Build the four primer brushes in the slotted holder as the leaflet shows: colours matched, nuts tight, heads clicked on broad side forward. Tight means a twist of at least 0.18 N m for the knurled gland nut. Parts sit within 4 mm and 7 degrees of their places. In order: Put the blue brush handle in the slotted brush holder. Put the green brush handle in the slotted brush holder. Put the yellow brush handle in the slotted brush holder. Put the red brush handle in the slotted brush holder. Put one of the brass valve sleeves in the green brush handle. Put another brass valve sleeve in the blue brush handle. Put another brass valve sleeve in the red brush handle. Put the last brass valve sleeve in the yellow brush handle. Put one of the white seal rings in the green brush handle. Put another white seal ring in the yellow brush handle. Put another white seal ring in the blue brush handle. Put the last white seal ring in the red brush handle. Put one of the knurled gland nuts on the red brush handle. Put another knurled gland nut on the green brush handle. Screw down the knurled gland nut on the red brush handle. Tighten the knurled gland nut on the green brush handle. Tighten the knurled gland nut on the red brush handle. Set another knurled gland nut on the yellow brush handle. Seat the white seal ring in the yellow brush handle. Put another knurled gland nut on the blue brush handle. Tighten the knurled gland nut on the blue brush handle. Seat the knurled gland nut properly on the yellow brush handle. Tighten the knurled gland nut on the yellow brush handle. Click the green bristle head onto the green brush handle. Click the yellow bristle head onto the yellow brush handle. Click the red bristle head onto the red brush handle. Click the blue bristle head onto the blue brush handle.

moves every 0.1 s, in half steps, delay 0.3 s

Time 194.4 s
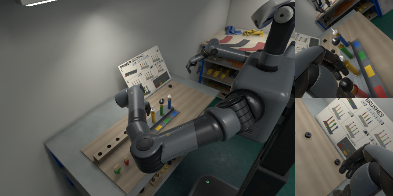C539 R570673537500600500404500527034t517521624i526572625m506572624r487540566e672639491 L482677433501600500445500417036t517479623i526427625m506427624r487460566e493616332

Lt500496500i500505500m500504500
Lt500497500i500505500m500504500
Lt500497500i500505500m500504500
Lt500497500i500505500m500504500
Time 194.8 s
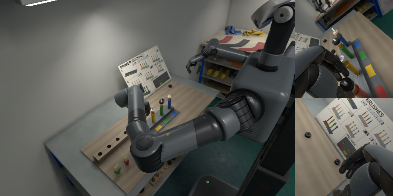C539 R571673537500600500404500527034t517521624i526572625m506572624r487540566e672639491 L482677434501600500444501417028t517475623i525432625m506431624r487460566e492616332

L500500500t500501500i500500499m500504500
Lm500504500
L500500500500502502500i500499500m500504501
L500500500500510502500m500504500
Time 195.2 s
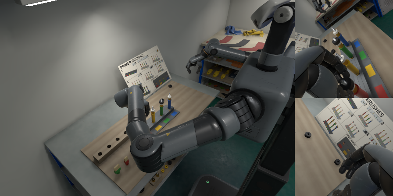C539 R571673537500600500404500527034t517521624i526572625m506572624r487540566e672639491 L482677434501600500444501417022t516474624i525435625m506435624r487460566e492616332

L500500500500520500500t501494499i500501500m500501499
L500500500500528500500t501485497i500505498m500504497r500500498
L502500500500536500500t502482496i499507498m500505497r500500497
L502500498500540500500t501483496i499508498m500507497
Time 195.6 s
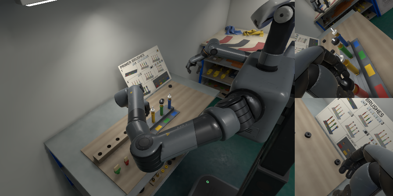C539 R570673537500600500404500527034t517521624i526572625m506572624r487540566e672639491 L482678434500600500442500419023t516476623i525434625m506439625r487460566e492617333

L502498498500542500500t501482494i499511497m500509496r500500497
L502498498500542500500t500479493i499514496m500510496r500500497
L502498498500540500500t500476491i499516495m500510495e492500539
L503498496498540500500t499472489i499518494m500511495r500500497
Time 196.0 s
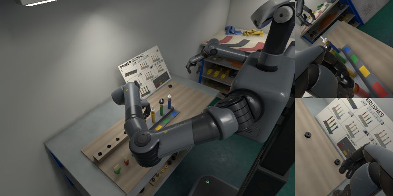C539 R570673537500600500404500527034t517521624i526572625m506572624r487540566e672639491 L482678434500600501421500439017t519471623i525434625m506440623r487460564e491619341

L505498497498538500500t498469487i498519493m500511494
L505498497500526500500r500499497
L505498497
Lt496470487r500499498
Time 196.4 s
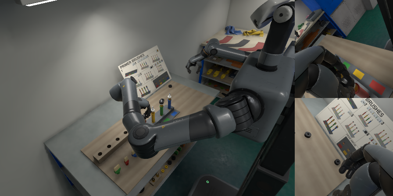C539 R570673537500600500404500527034t517521624i526572625m506572624r487540566e672639491 L482678434500600500406500465016t522470623i525434625m506442623r487460560e489620348

hold
hold
Lt497477491i499515495m500508496r500499499
L505496497t498492498i500505499m500503499r500499500
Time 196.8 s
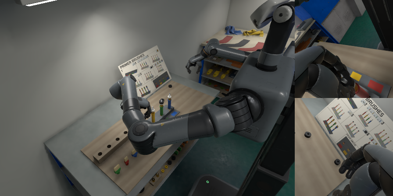C539 R570673537500600500404500527034t517521624i526572625m506572624r487540566e672639491 L482678434500600500404500471015t521470623i525434625m506442623r487459557e489620349

Lt500501500i500499500m500499500r500500501
Lt500501500i500499500r500501501
L503496496t499501500i500498500m500497500
Lt499501500i500498500m500497500
Lt498504500i501494500m500492500r500500501
L501498496500494500500t497502500i500498500m500491501r500501503
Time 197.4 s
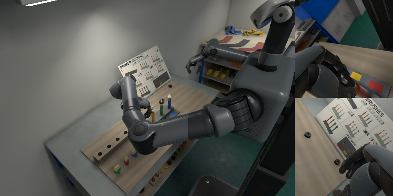C539 R570673537500600500404500527034t517521624i526572625m506572624r487540566e672639491 L482678434500600500404500472020t523473623i525432625m506441623r487458558e489620350

L500500498500460500500t495505500i500496500m500488501r500501505
L498500500500424502500t496503500i500499500m500494501r500501506e510490431
L498500500500410500500t498503500m500496501r500500505
L500498500500414498500m500499500r500500504
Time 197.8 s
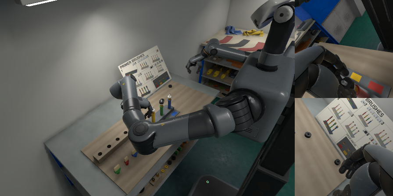C539 R570673537500600500404500527034t517521624i526572625m506572624r487540566e672639491 L482677433500600500406500467029t520476624i526428625m506433624r487459560e490620346

L502500500502446498500
L502500500502480500500e504488480
L500500502
hold
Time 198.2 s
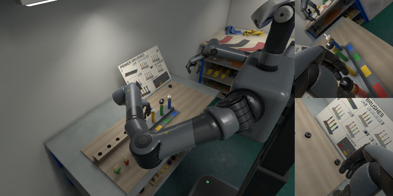C539 R570673536500600500404500527034t517521624i526572625m506572624r487540566e672639491 L482677433500600500441500419035t517479624i526427625m506427625r487460566e492617332

Lt499497500i500504500m500502500
L500500500t499495500i499506500m500504500
L498500502500498500500m500504500
Lt500496500i499506500m500504500
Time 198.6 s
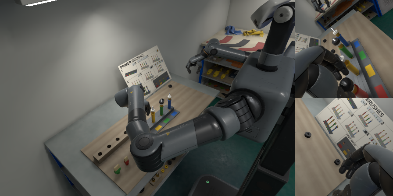C539 R570673537500600500404500527034t517521624i526572625m506572624r487540566e672639491 L482677434500600500444500417035t517479624i526427625m506427624r487460566e492616332

Lt500496500i499506500m500504500
Lt500496500i499506500m500504500
Lt500501500m500504500
Li500501499m500504500
